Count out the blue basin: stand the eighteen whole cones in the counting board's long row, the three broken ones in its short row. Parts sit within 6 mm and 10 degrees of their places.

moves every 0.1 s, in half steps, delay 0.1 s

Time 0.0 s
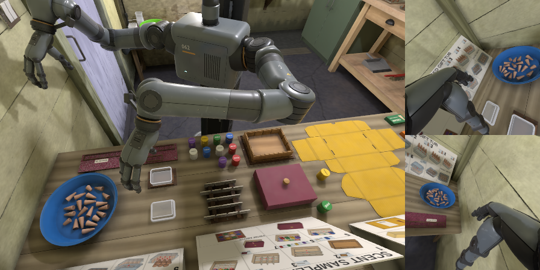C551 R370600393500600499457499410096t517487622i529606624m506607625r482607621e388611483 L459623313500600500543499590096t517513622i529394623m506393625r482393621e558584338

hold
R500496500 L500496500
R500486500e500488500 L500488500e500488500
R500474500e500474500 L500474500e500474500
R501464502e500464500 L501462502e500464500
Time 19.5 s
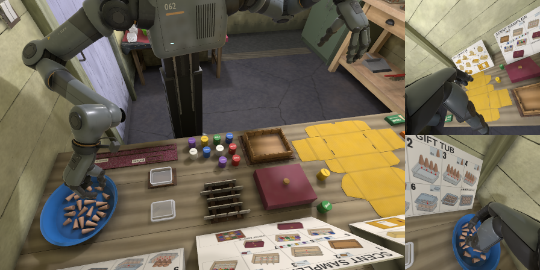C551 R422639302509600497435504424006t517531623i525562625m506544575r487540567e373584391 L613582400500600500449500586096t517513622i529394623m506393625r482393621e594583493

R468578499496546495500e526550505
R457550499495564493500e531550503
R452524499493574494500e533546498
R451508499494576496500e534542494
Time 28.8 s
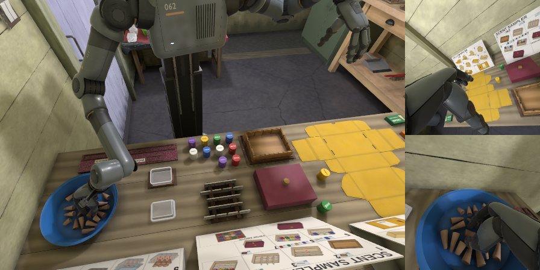C551 R399677298495591459406509534008t517529624i525564625m506544575r487540567e396612391 L613582400500600500449500586096t517513622i529394623m506393625r482393621e594583493

R500460500
R501472502
hold
hold
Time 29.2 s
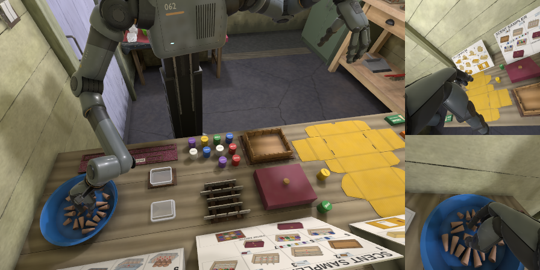C551 R399671299495591459406509534008t517529624i525564625m506544575r487540567e394611392 L613582400500600500449500586096t517513622i529394623m506393625r482393621e594583493

hold
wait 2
R500484500
R498468505502500499500
R487462528510500498500e475486514
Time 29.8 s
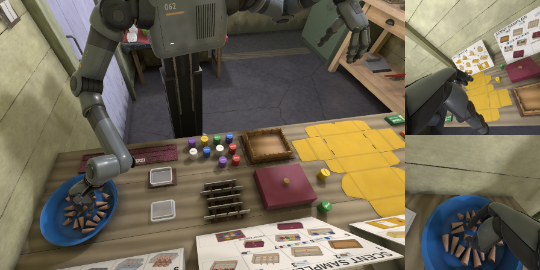C551 R399669299495591459406510533008t517529624i525564625m506544575r487540567e394611392 L613582400500600500449500586096t517513622i529394623m506393625r482393621e594583493

R477464552516500498500e466482528
R472476568522500496500e467484538
R472490573524502495500e473488540
R477498558519502495500
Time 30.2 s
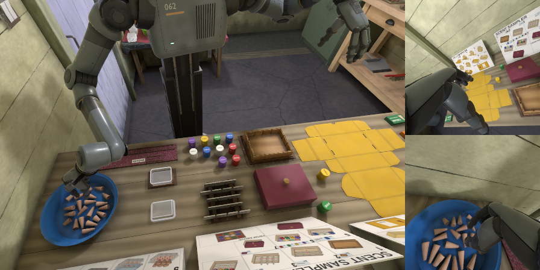C551 R394663311497596472407507535008t517529624i525564625m506544575r487540567e388608398 L613582400500600500449500586096t517513622i529394623m506393625r482393621e594583493

R484500538512500498500
R492500518506500500500
hold
R500500500
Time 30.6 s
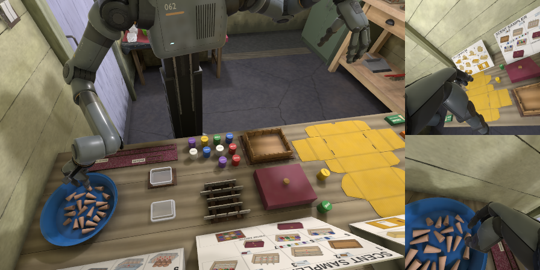C551 R391663318499598479407507536008t517529624i525564625m506544575r487540567e385606403 L613582400500600500449500586096t517513622i529394623m506393625r482393621e594583493

hold
hold
R504506494502490499500
R510512488504478499500
R519510478506462500500
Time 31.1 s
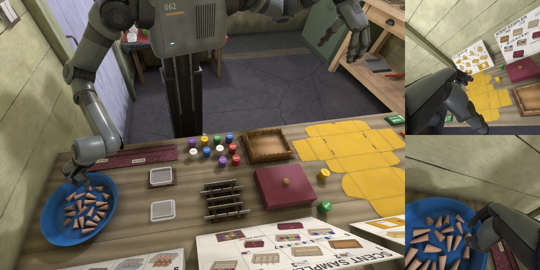C551 R392664318499598480406506533008t517529624i525564625m506544575r487540567e385606403 L613582400500600500449500586096t517513622i529394623m506393625r482393621e594583493

R527504469509448501500
R530500461510436503500e476466477
R534500459510432503500e476462475
R536498459510432503500e480466476
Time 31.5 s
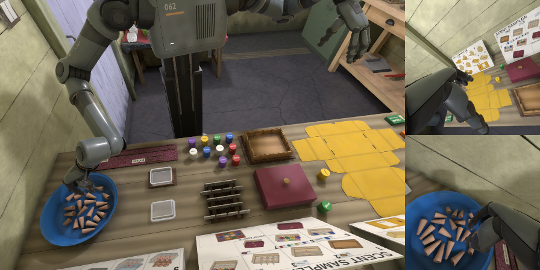C551 R397665311505599487400504497008t517529624i525564625m506544575r487540567e382601399 L613582400500600500449500586096t517513622i529394623m506393625r482393621e594583493

R538498458508430503500e484470476
R538502458507430506500e488472475
R536508459507432506500e494476472
R533518462505438507500e499484475
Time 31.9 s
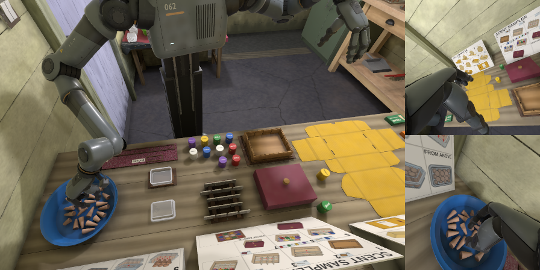C551 R405665303505600497415502447008t517529624i525564625m506544575r487540567e378595393 L613582400500600500449500586096t517513622i529394623m506393625r482393621e594583493

R528528468502448506500
R518532480501468504500
R508528493500486500500
R504516499
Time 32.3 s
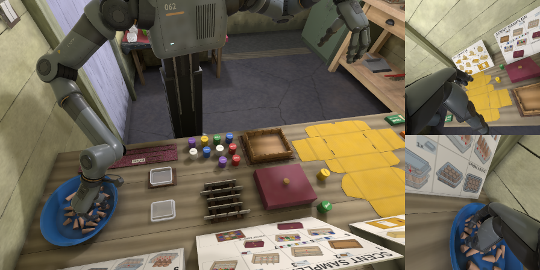C551 R411670296500600502440501420008t517529624i525564625m506544575r487540567e379593388 L613582400500600500449500586096t517513622i529394623m506393625r482393621e594583493

R501506502
hold
hold
hold
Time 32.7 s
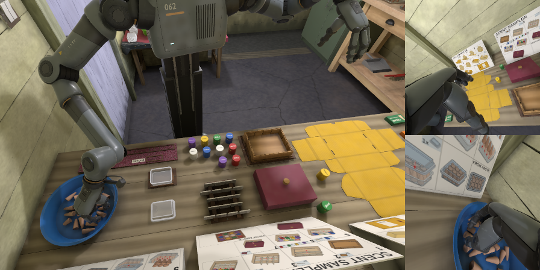C551 R411673296500600501442501419008t517529624i525564625m506544575r487540567e380594388 L613582400500600500449500586096t517513622i529394623m506393625r482393621e594583493

R500508500
R501520502500502500500
R499526503
hold
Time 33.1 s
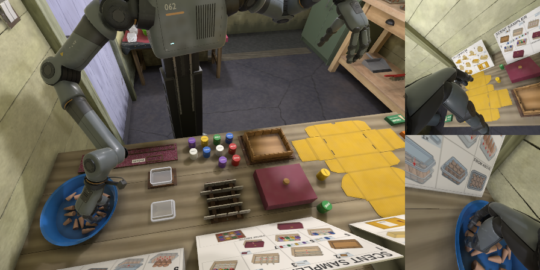C551 R411675296500600501441501419008t517529624i525564625m506544575r487540567e381595388 L613582400500600500449500586096t517513622i529394623m506393625r482393621e594583493

R500506500
hold
hold
hold
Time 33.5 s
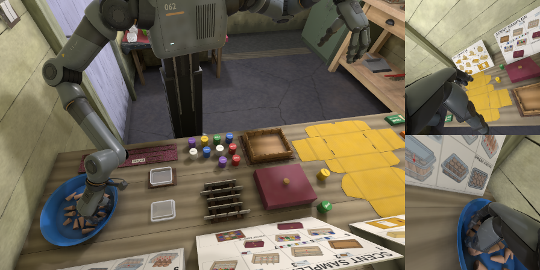C551 R411677296500600501441501419008t517529624i525564625m506544575r487540567e381597388 L613582400500600500449500586096t517513622i529394623m506393625r482393621e594583493

R501504502
R500508504
hold
hold
R500502500502500499500
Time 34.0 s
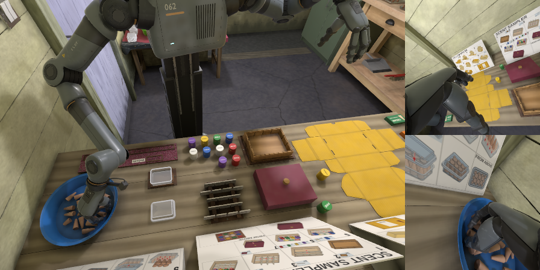C551 R411678296500600501441501419008t517529624i525564625m506544575r487540567e382597389 L613582400500600500449500586096t517513622i529394623m506393625r482393621e594583493

R500502500
hold
Rt500503500i500499500
Rt500505500i500496500
hold
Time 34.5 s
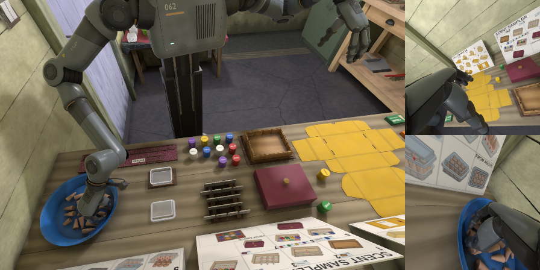C551 R411678296501600502441502419007t517530624i525564625m506544575r487540567e382597389 L613582400500600500449500586096t517513622i529394623m506393625r482393621e594583493

Rt500505500i500496500
Rt500502499i500498499
Rt501503499i500497499m500500498r500500498
Rt501504499i500495499m500500497r500500497
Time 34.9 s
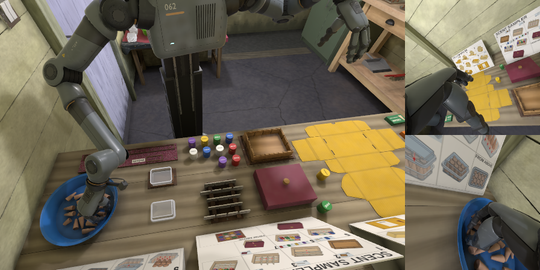C551 R411678296501600501441501419004t517532624i525562625m506544575r487540567e382597389 L613582400500600500449500586096t517513622i529394623m506393625r482393621e594583493

hold
Rm500500497r500501498
hold
hold
R500496500
